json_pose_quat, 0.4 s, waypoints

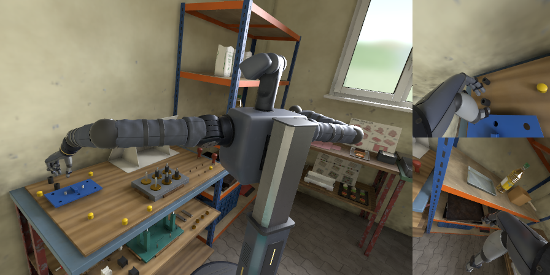R 391 -430 230, 0 0 -100, 100 5 0, 96, tips 15 -12 123, 21 106 124, 4 106 125, -13 107 122, -28 104 102. L 428 736 88, 0 -1 -100, -61 -79 0, 35, tips 15 -22 124, 24 -72 125, 6 -72 125, -10 -40 66, -22 -39 59. Base. Camera -585 569 632, 84 -44 -33, -42 -90 12
{"right": {"position": [0.391, -0.430, 0.230], "rotation": [0.001, 0.691, 0.723, 0.002], "gripper": 0.096, "thumb": [0.015, -0.012, 0.123], "index": [0.021, 0.106, 0.124], "middle": [0.004, 0.106, 0.125], "ring": [-0.013, 0.107, 0.122], "little": [-0.028, 0.104, 0.102]}, "left": {"position": [0.428, 0.736, 0.088], "rotation": [0.003, 0.947, -0.321, 0.002], "gripper": 0.035, "thumb": [0.015, -0.022, 0.124], "index": [0.024, -0.072, 0.125], "middle": [0.006, -0.072, 0.125], "ring": [-0.010, -0.040, 0.066], "little": [-0.022, -0.039, 0.059]}, "base": [0.000, 0.000, 0.000]}

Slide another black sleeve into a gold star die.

{"right": {"position": [0.391, -0.430, 0.229]}, "left": {"position": [0.421, 0.762, 0.069], "rotation": [-0.002, 0.959, -0.282, -0.002], "ring": [-0.010, -0.040, 0.065], "little": [-0.021, -0.039, 0.059]}, "base": [0.000, 0.000, -0.001]}
